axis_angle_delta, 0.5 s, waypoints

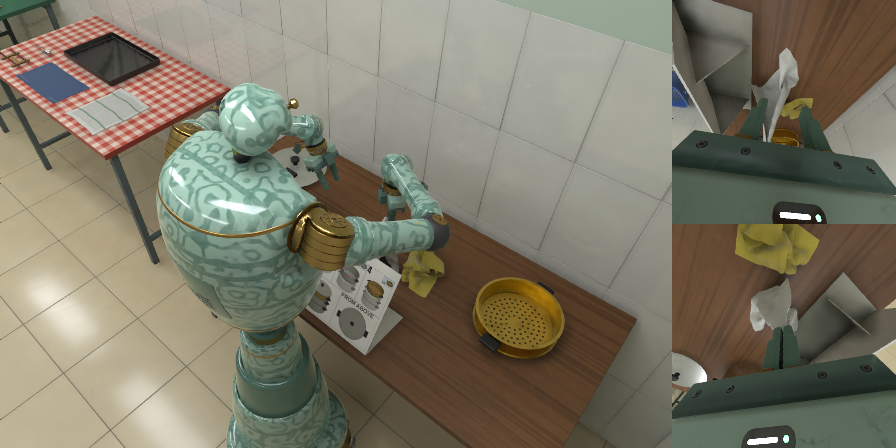R 470 -93 291, 1 2 -100, -63 -78 -2, 2. L 459 156 299, 7 -37 -93, 100 2 7, 44. Base. Camera -492 -755 1462, 51 47 -72, 68 -74 -1

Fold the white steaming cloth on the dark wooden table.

right position: 0.0 -0.1 7.0; rotation: -0.05 0.03 -1.00 12.9; gripper: 0.4
left position: 0.4 -1.7 0.8; rotation: -0.57 0.18 0.80 21.0
base: 0.0 0.0 0.0
